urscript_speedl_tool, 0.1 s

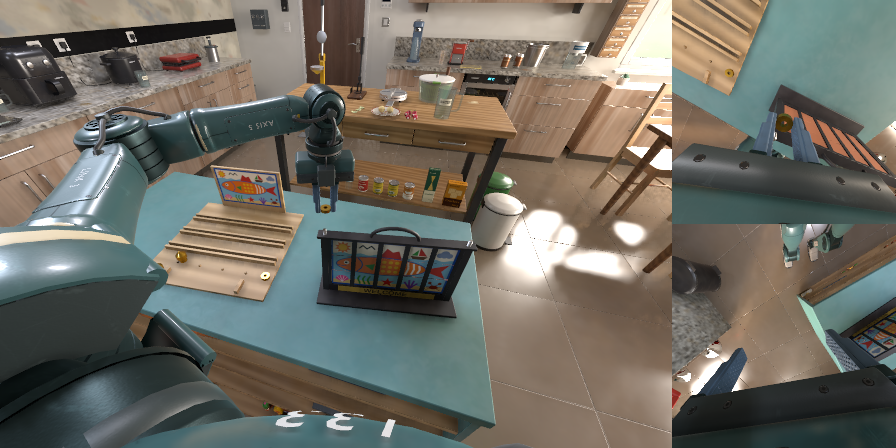R 362 167 20, 0 100 0, -83 0 56, 110. L -23 346 473, -1 100 0, 99 1 11, 23. Base. Head 34 40. Camera 585, 0 64 76, 100 0 0

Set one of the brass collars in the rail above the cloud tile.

speedl(in_tool([0.000, 0.000, 0.000, 0.00, 0.00, 0.00]), a=5) # right
rq_move(0) # right
speedl(in_tool([-0.132, 0.235, -0.060, 0.00, 0.00, 0.00]), a=5) # left
rq_move(254) # left
set_base([0.000, 0.000, 0.00])
set_head([0.00, 0.00])
